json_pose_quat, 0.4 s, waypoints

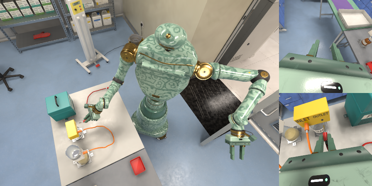R 466 -439 124, 50 -55 -67, -75 -67 0, 14. L 463 519 306, 78 26 -57, 31 -95 0, 40. Base. Camera 774 18 1162, -53 -13 -84, -29 96 4
{"right": {"position": [0.466, -0.439, 0.124], "rotation": [0.165, 0.833, -0.374, 0.373], "gripper": 0.014}, "left": {"position": [0.463, 0.519, 0.306], "rotation": [0.074, -0.875, -0.138, -0.458], "gripper": 0.040}, "base": [0.000, 0.000, 0.000]}

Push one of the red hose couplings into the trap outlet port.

{"right": {"position": [0.472, -0.445, 0.127], "rotation": [0.163, 0.834, -0.373, 0.371], "gripper": 0.000}, "left": {"position": [0.463, 0.520, 0.306]}}
